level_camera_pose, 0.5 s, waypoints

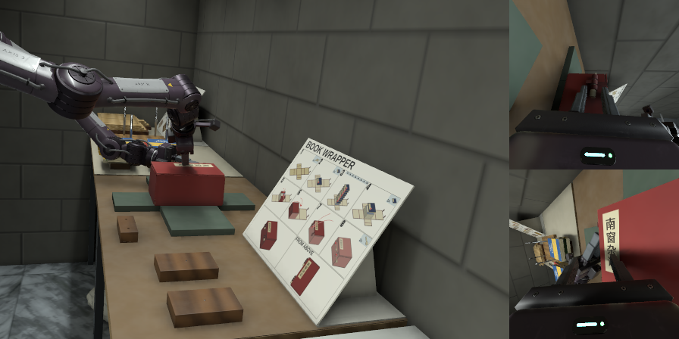R -178 308 1391, -3 69 72, 23 71 -67, 60. L -150 371 1437, 95 8 -31, 4 -99 -12, 26. Base. Camera 457, 3 24 97, 99 -11 0
R456577598497569572523571433060 L462593609595508469504401488026 B500500500

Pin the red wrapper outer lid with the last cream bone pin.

R456577597497569572523571433060 L445588610595508469504401488032
